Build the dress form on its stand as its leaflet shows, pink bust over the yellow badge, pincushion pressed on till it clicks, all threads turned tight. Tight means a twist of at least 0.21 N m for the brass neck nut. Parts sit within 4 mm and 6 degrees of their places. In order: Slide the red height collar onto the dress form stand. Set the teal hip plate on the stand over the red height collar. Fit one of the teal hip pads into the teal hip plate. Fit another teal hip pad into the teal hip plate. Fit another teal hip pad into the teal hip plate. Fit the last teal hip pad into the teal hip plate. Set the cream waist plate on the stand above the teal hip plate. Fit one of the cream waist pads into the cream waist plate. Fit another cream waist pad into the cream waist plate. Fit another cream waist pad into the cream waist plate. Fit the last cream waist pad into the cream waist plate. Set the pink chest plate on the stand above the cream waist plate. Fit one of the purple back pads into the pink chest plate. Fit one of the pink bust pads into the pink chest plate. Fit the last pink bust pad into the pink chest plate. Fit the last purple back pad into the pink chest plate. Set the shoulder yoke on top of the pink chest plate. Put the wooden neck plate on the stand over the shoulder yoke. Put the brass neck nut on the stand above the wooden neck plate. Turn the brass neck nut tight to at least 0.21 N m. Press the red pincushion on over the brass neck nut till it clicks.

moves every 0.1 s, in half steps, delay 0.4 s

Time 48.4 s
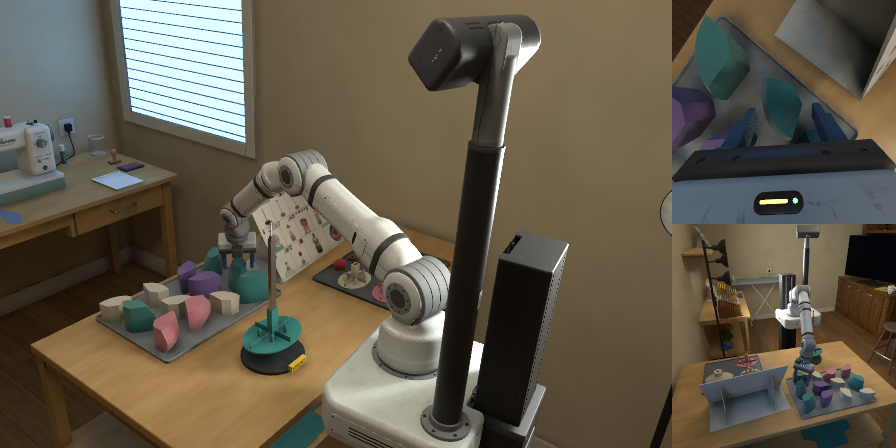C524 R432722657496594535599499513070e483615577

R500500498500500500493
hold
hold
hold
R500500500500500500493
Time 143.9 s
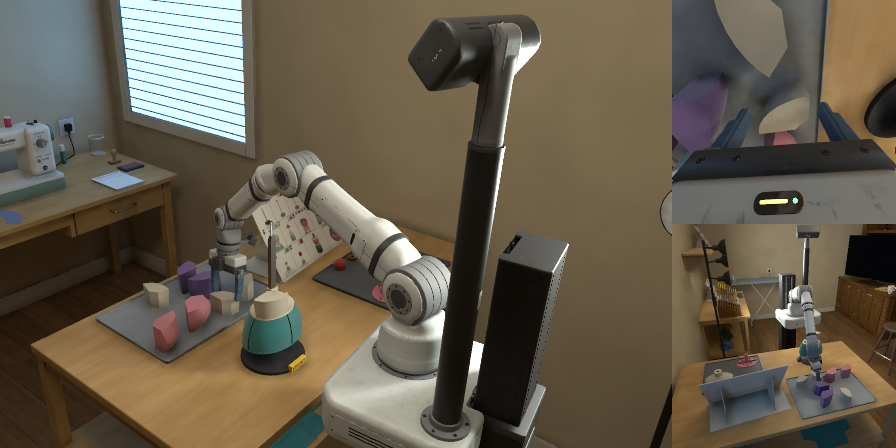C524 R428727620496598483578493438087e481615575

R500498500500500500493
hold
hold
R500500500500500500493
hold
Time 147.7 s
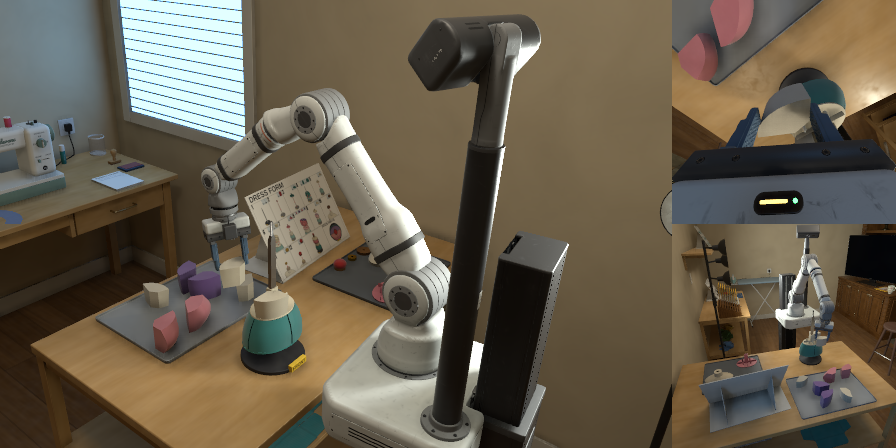C524 R440680582512599492586493550063e495569542

R544518461499470498500
R541528473498484500500
R530526485498492500500
R518518494
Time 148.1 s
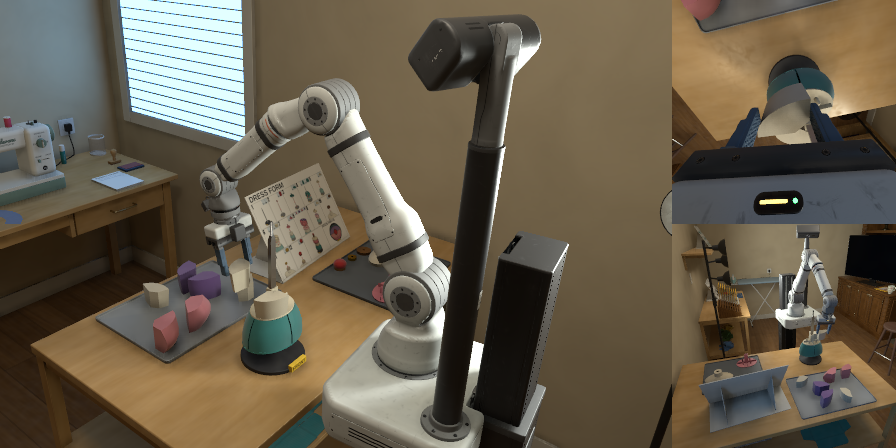C524 R445677572517599496565492575063e498565535

hold
hold
R500498500
hold
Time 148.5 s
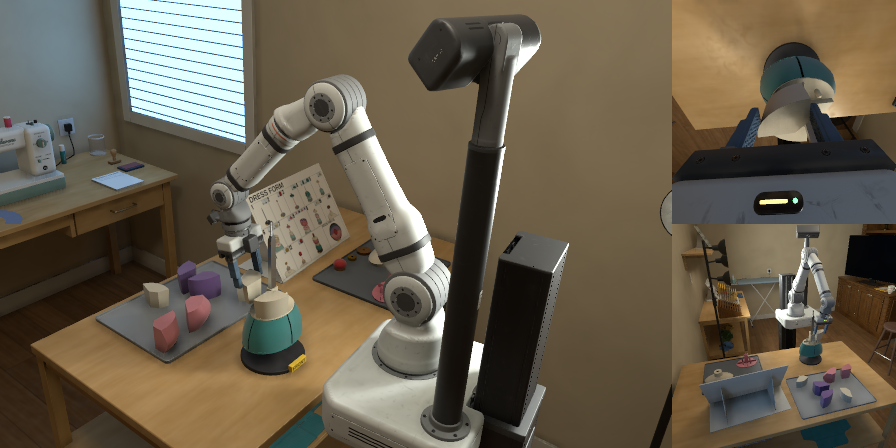C524 R453682567517598497556493582063e501562532

R504504499
R510512500502502500500
R512520503
R508526502
R504528501
R500528500
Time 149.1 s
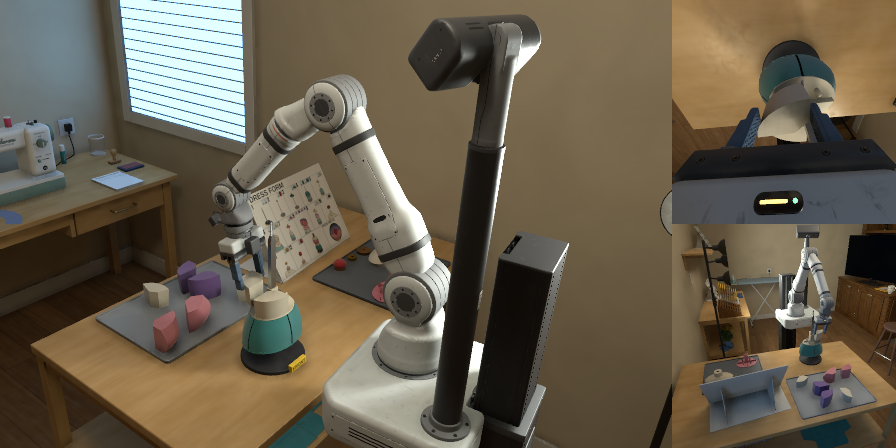C524 R454683567518598497556493582063e501562533

R500520500
hold
hold
hold
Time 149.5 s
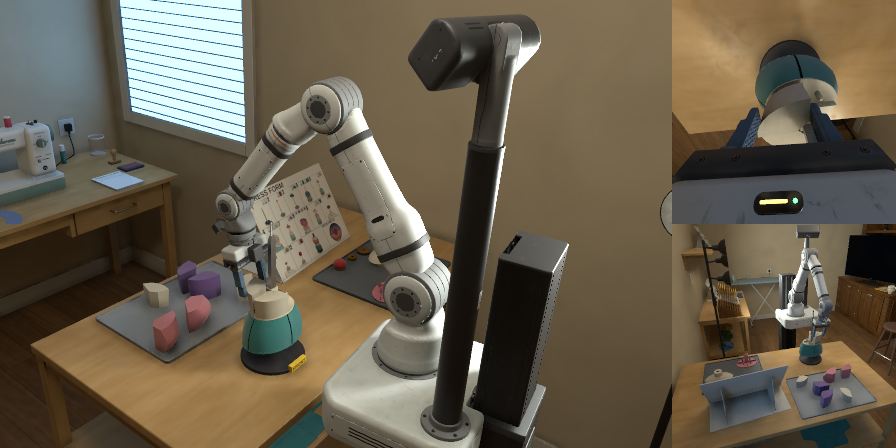C524 R455689567517598497557492582063e498564534

hold
R500500500500500500511
hold
hold
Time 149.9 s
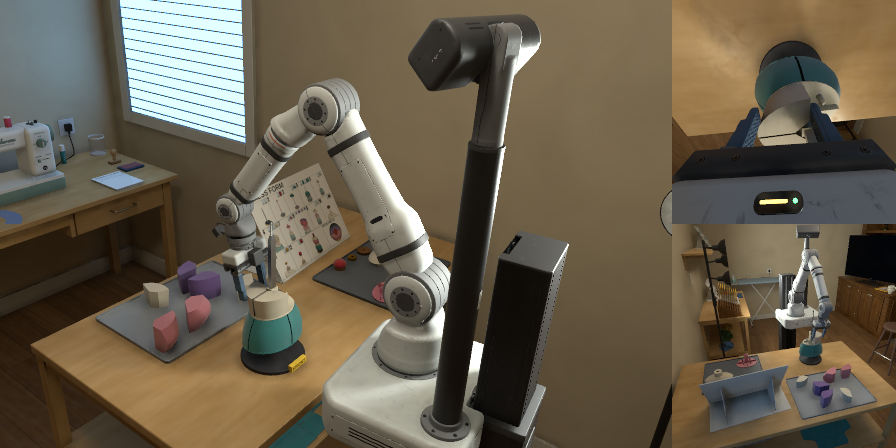C524 R455690567517598497557492582063e498564535

hold
hold
hold
hold
hold
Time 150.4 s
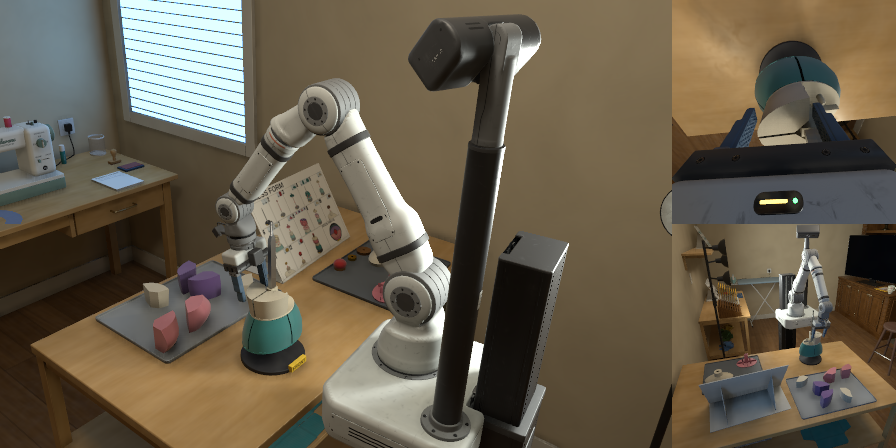C524 R455690567517598497557492582074e498564535

R500496500
R496478501
R490460506
R479450520500506500500
R468456538500512500500
R453480569500518500500
R444508596500526502500
R442528616498530501500
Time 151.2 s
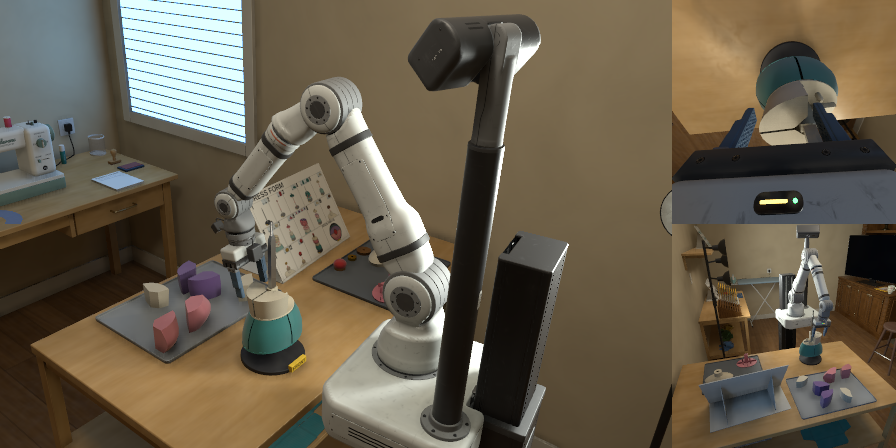C524 R454686568517598497557492582074e499563534

R446534623497532503500
R456538625499534504500
R463542627501536504500
R475548630500534502500
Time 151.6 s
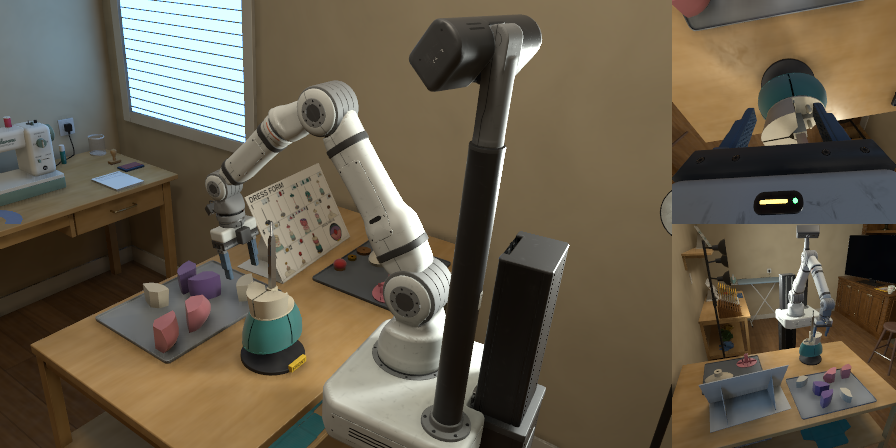C524 R445682580516599495567492574074e496568540

R485554630499534504500
R498558629499534504500
R510562624499534504500
R518568607499532504500
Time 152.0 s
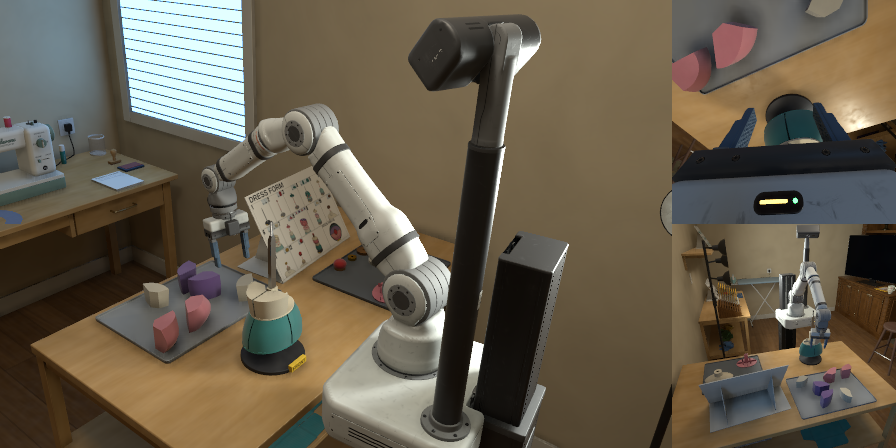C524 R436689605513599490582495556074e487584557

R522570588499528504500
R518562554499518504500
R509548523
R503528503502502500500
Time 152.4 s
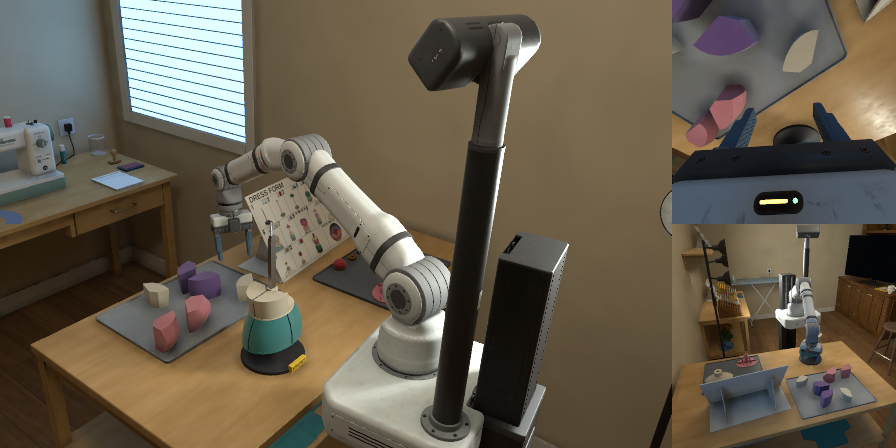C524 R435700631508599486593497535074e485606574

R500510498
hold
hold
hold
